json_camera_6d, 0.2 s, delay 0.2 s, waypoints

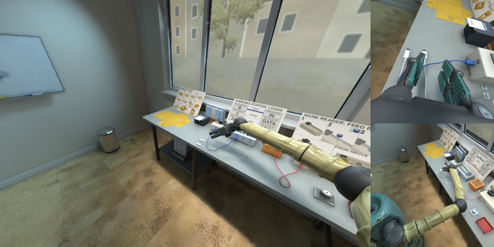R 224 81 954, -53 33 78, 73 -30 62, 43. Base. Camera 621, 0 -88 -48
{"arm": {"position": [0.224, 0.081, 0.954], "rotation": [-0.442, -0.893, 0.079, 0.726, -0.305, 0.617], "gripper": 0.043}, "base": [0.000, 0.000, 0.000]}

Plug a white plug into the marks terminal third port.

{"arm": {"position": [0.170, 0.083, 0.985], "rotation": [-0.483, -0.869, -0.108, 0.544, -0.394, 0.741], "gripper": 0.045}, "base": [0.000, 0.000, 0.000]}
